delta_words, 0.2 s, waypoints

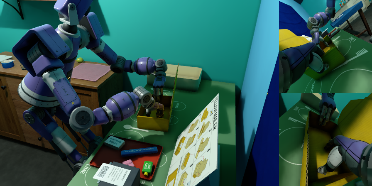R 67 684 984, 1 100 0, 69 -1 72, 71, tips 15 3 124, 23 88 125, 6 90 125, -10 41 65. L 95 656 1151, 3 94 -35, 23 33 92, 4, tips 15 -38 122, 23 -57 125, 5 -57 125, -10 -43 56. Base. Camera 1461, -1 47 88, 100 2 0

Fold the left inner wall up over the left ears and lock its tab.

R left 3 down 14 near 2 tipleft 1 close 3t500502500i500500500m500499501r500500500 L right 1 down 1 away 1 tipaway 1 tipleft 2 close 4t503479491i499511495m500513492r500500500 B500500500
